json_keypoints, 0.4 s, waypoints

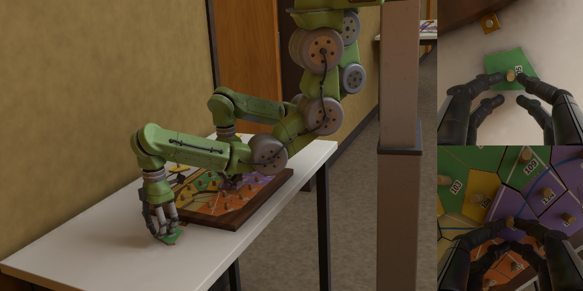R 377 98 51, -2 1 -100, -82 -57 1, 7, tips 18 -12 147, 18 11 147, -18 6 146, -18 -6 146. L 473 398 31, 0 0 -100, -84 54 0, 17, tips 18 16 147, 18 -17 147, -18 -16 147, -18 17 147. Base. Camera -129 1424 657, 35 -88 -32, -93 -34 -10
{"right": {"points": [378.5, 96.4, 171.1, 387.7, 105.3, 51.0, 365.5, 90.0, 51.2], "thumb": [18.5, -11.6, 146.9], "index": [18.4, 11.4, 147.3], "middle": [-18.4, 6.0, 145.7], "ring": [-18.4, -5.7, 145.7]}, "left": {"points": [472.9, 398.6, 151.5, 457.8, 408.2, 31.4, 488.7, 388.4, 31.5], "thumb": [18.1, 15.6, 146.8], "index": [18.4, -17.1, 146.8], "middle": [-18.4, -15.5, 147.1], "ring": [-18.4, 17.3, 146.6]}, "base": [0.0, 0.0, 0.000]}

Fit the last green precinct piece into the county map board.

{"right": {"points": [378.5, 96.4, 160.5, 384.8, 103.2, 40.5, 368.3, 91.8, 40.7], "thumb": [18.5, -2.9, 143.1], "index": [18.4, -0.7, 142.3], "middle": [-18.4, -1.9, 142.0], "ring": [-18.4, 2.1, 142.0]}, "left": {"points": [472.6, 399.2, 144.5, 461.6, 406.0, 24.4, 483.9, 391.7, 24.5], "thumb": [18.1, 11.4, 147.0], "index": [18.4, -13.1, 147.0], "middle": [-18.4, -5.8, 147.2], "ring": [-18.4, 9.2, 146.7]}, "base": [0.1, -0.1, 0.000]}
